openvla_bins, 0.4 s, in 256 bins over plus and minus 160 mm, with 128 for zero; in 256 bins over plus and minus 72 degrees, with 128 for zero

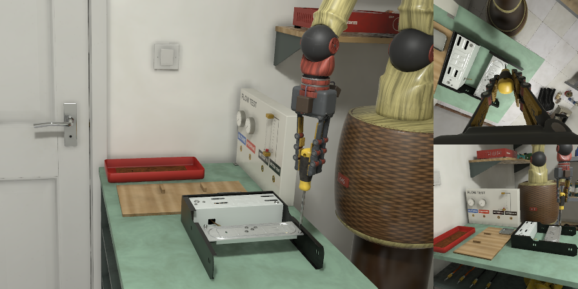R 212 44 1287, -5 96 27, 74 22 -64, 31. Camera 620, 5 -96 -27

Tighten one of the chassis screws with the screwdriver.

128 128 127 133 42 103 42
